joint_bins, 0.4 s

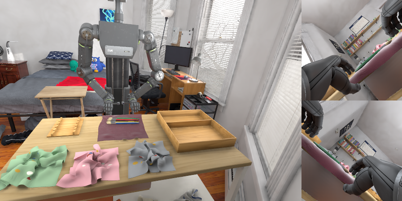R joints -21 14 -48 78 -120 -61 131, 301 -68 3, 79 0 -61, 61 0 79, 34, tips 12 16 104, 17 62 105, 4 62 105, -10 63 102, -23 65 92. L joints -3 27 -80 81 -93 -81 126, 300 95 4, 78 0 -62, -62 0 -78, 34, tips 12 -16 105, 18 -63 106, 3 -63 105, -11 -63 103, -24 -65 92. Torso joints 858. Base. Camera 1273 -71 499, -89 26 -37, 25 96 8

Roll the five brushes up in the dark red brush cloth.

145 116 122 84 104 89 156 106 128 128 128 128 128 128 128 128 128 128 128 128 128 128 128 107 102 178 85 61 130 163 109 128 128 128 128 128 128 128 128 128 128 128 128 128 128 128 128 128 128 128
